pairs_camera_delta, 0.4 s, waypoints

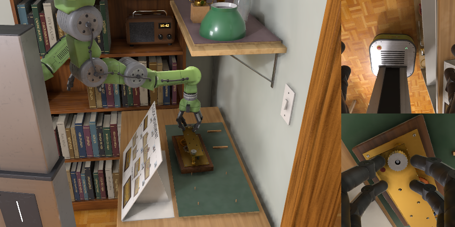R 86 60 1659, 0 87 50, 97 12 -21, 30, tips 19 -23 147, 18 23 147, -18 23 147, -18 -23 146. L -397 -122 1680, 0 87 49, 99 6 -10, 126, tips 18 74 147, 18 -74 147, -18 -74 147, -18 74 147. Base. Camera 983, 0 -87 -50

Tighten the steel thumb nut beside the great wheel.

R: position x=+0 y=+0 z=+0 rotation rx=-0.1 ry=-0.2 rz=-0.1 grip=-11 thumb thumb_x=+0 thumb_y=+5 thumb_z=+0 index index_x=+0 index_y=-6 index_z=+0 middle middle_x=+0 middle_y=-5 middle_z=+0 ring ring_x=+0 ring_y=+5 ring_z=+0 | L: position x=+0 y=+0 z=+0 rotation rx=+0.1 ry=+0.0 rz=-0.1 | base forward=+0 left=+0 turn_left=+0.0
